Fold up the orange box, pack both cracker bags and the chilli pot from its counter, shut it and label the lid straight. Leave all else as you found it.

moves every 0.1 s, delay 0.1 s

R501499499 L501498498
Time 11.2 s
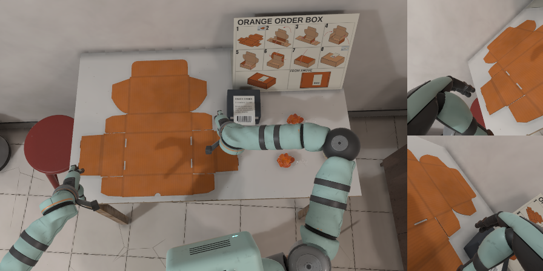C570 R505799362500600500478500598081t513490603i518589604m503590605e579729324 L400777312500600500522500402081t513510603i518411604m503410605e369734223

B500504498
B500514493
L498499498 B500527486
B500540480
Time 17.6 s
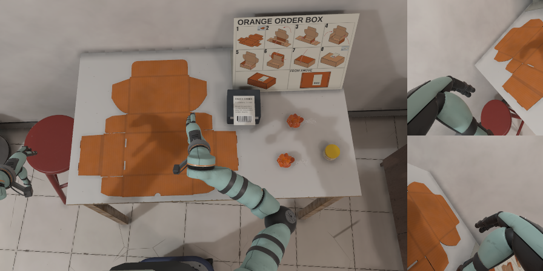C570 R485787354502595530486471595081t513490603i518589604m503590605e546781283 L365765322500600500503500400081t513510603i518411604m503410605e317726241

R512510485489509504500
R509506489492506503500
R506503493495504502500
hold
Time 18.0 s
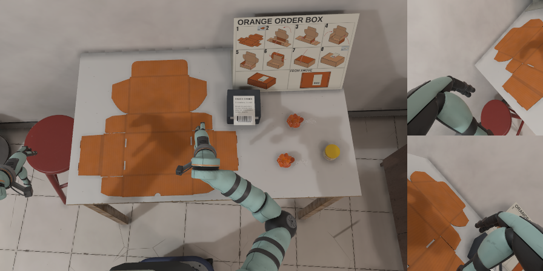C570 R489790349499598517497483598081t513490603i518589604m503590605e546783281 L365765322500600500503500400081t513510603i518411604m503410605e317726241

hold
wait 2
R501498498
R501497498
hold
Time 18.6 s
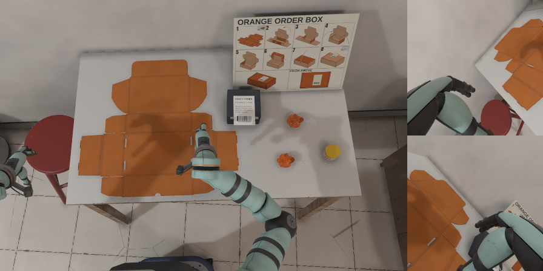C570 R489790348499599517498483598081t513490603i518589604m503590605e546783281 L365765322500600500503500400081t513510603i518411604m503410605e317726241

hold
hold
R506509505499500500500 L508517511
R512519510497500500500 L516535525
R514523513496500499500 L519541531
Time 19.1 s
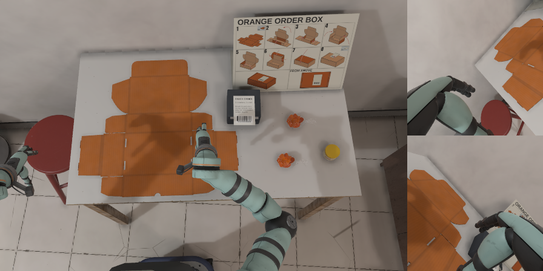C570 R490793350499599516498484599081t513490603i518589604m503590605e547783280 L367771326501600500503500400081t513510603i518411604m503410605e318735249

R514523513496500500500 L520541531
R514522512496500500500 L520541529
R514521511497500500500 L520540528
R514521511497500500500 L520541529
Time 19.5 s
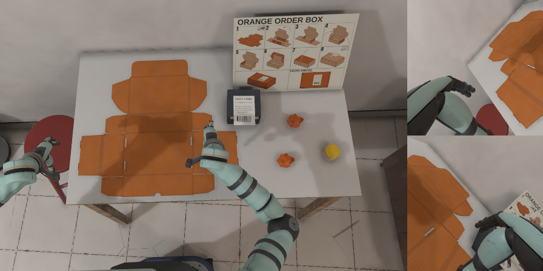C570 R496804356500600509497491600081t513490603i518589604m503590605e548784278 L375789340501600499503499400081t513510603i518411604m503410605e325753263

R514522512496500500500 L519541529
R513522513496500500500 L519541530
R513522512496500500500 L519541530
R513522512497500500500 L519541530
